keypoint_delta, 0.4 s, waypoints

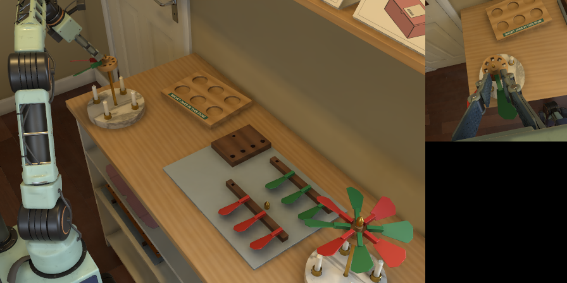R -391 901 1441, 41 85 31, 60 0 -80, 21. Base. Camera 2019, -1 67 75, 100 2 0

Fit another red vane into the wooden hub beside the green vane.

R632490414495503500500504493 B500500500
